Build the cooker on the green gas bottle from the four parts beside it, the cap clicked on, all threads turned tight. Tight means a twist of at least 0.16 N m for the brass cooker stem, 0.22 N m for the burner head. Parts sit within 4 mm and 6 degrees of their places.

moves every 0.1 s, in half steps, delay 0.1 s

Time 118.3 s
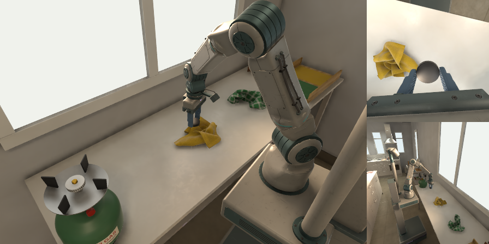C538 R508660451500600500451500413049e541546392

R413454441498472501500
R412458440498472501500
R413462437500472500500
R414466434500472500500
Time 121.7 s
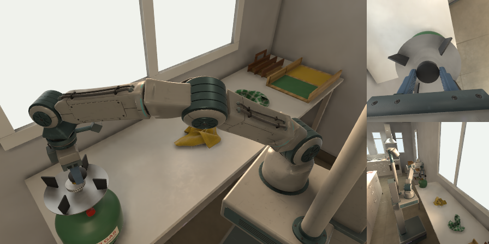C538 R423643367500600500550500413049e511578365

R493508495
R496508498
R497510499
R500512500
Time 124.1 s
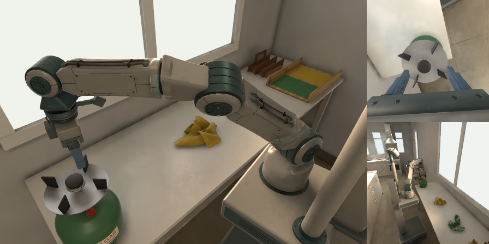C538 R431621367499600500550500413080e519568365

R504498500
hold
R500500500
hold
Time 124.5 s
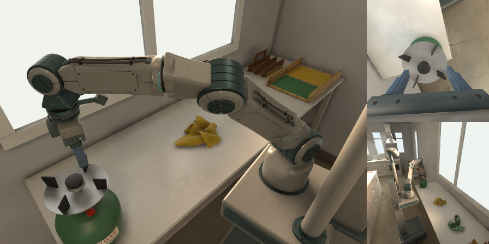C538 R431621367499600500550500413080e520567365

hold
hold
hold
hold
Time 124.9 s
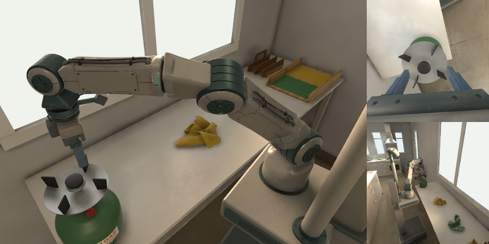C538 R431621367499600500550500413080e520567365

hold
hold
hold
hold
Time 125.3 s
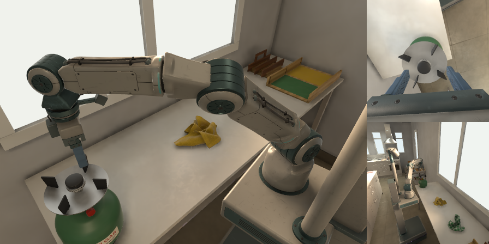C538 R431621367499600500550500413080e520567365

done
